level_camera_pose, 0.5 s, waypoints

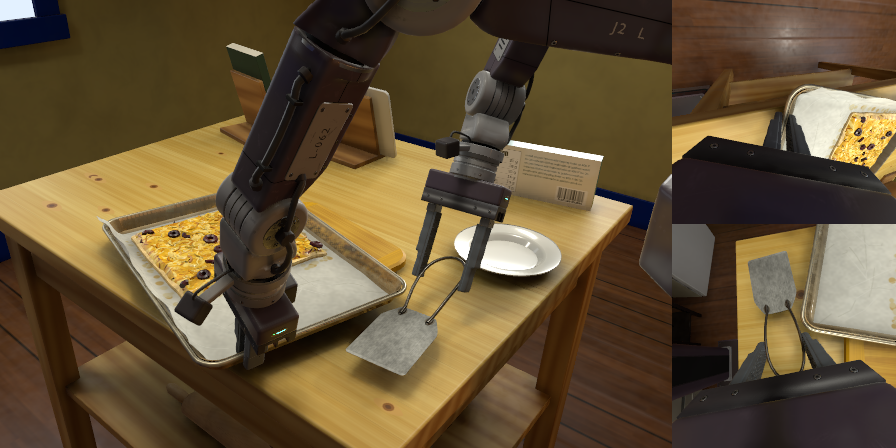R 157 475 745, -26 88 -39, -83 0 55, 60. L -101 494 597, -14 93 35, -52 -37 77, 10. Camera 535, 0 47 88, 100 -1 0
R539619436474588461417500555060 L475624399486593535448463577010

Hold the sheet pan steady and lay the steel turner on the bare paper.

R539617436474588461417500556050 L475624399487593534448464578000
